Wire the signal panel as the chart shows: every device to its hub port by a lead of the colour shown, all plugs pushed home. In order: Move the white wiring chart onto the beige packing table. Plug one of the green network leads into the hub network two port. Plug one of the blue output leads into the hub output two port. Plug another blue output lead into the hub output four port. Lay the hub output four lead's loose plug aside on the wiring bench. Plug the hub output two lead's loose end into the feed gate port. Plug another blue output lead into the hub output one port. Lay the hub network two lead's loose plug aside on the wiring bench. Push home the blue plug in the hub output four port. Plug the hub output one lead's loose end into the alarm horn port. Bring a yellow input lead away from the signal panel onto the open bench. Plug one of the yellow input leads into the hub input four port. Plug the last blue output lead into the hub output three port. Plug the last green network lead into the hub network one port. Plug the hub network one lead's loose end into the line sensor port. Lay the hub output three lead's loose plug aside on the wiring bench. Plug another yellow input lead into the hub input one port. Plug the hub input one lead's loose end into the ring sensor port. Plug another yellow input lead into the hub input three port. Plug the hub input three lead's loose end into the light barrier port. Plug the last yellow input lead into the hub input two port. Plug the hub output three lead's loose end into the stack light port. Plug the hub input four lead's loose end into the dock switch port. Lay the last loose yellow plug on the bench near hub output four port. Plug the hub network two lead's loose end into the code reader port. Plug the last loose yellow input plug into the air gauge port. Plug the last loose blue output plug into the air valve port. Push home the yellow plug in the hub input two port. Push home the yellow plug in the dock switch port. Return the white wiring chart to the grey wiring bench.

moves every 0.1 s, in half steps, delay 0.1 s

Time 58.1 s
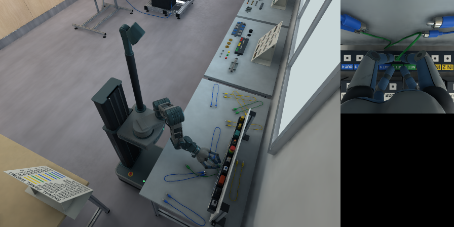C554 R572827384581545462559437551030t500475657i524500657m500524657r476500657e501734417

R513502496r499500500
hold
R504500499m500501500
hold
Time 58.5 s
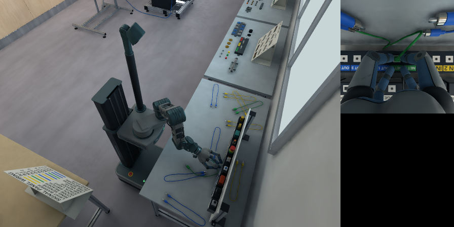C554 R574827383581545462559437551030t500475657i524500657m500524657r476500657e502734417

Rt500502500i498500500m500499500r501500500
Rt500505500i496500500m500496500r504500500
Rt500505500i496500500m500496501r504500501
Rt500500499i498500500m500496501
Rt500499500i501500500m500496501r504500501
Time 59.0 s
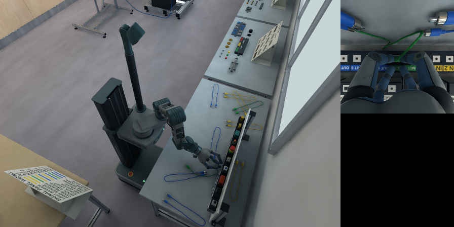C554 R575827383581545462559437551024t500478658i523500658m500521657r478500657e503734417

Rt500510496i487500494m500489494r511500494
R499500498t500521490i472500484m500474484r525500484
Rm500477485r523500485
Rt500517491m500485490r515500490
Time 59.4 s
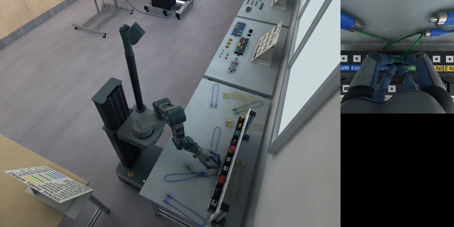C554 R575827383581545462559437551011t500481657i520500657m500510653r489500653e503734417

hold
R500500500
R498500501
R497502499
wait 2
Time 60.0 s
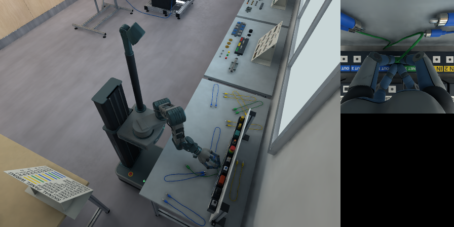C554 R574828383581545462559437551009t500481656i520500656m500509652r490500652e502734417

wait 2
R500500500
R502500499
R508498497
R514498497
R518496496t500519490i471500482m500483488r518500488
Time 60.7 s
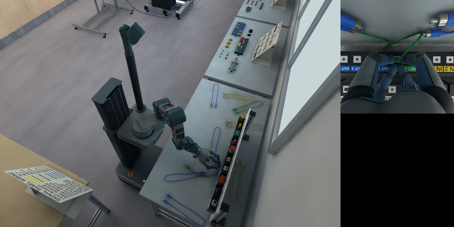C554 R575828383581545462559437551009t500481656i520500656m500509652r490500652e503734417

R523498494t500522487i467500478m500479484r522500484
R525498494t500525485i463500474m500475481r525500481
R525498494t500528482i460500470m500472477r528500477
R522496495t500529481i459500468m500471475r529500475
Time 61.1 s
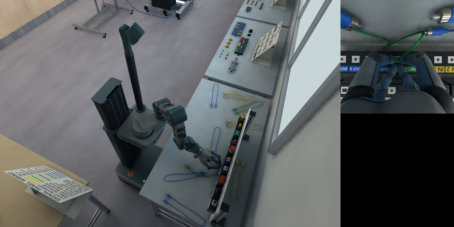C554 R576828382580546462560438550008t500481656i519500656m500508652r491500652e504733417

hold
Rm500471476r529500476
hold
R520496496t500522487i467500478m500477483r523500483
R514498497t500508496i488500494m500492495r508500495
R506498498t500499500i501500500m500501500r499500500
